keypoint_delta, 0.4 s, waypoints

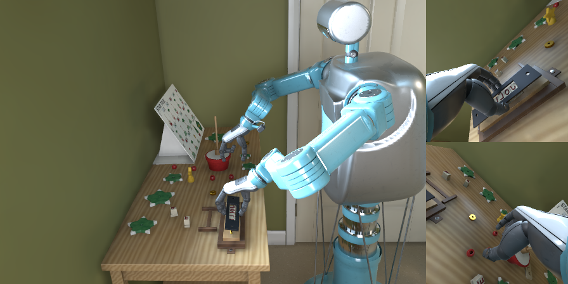R 36 613 1298, 0 100 0, -100 0 8, 38, tips 15 11 124, 15 83 125, 6 44 74. L 16 670 1028, -17 98 2, 98 17 -8, 37, tips 15 -19 124, 23 -71 125, 7 -71 125. Base. Camera 729, -3 38 92, 100 7 0

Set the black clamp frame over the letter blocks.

R501500500504500499495500500t500500500i500501500m500500499 L494503500494498501522506499t501485497i499508498m500508497 B500500500
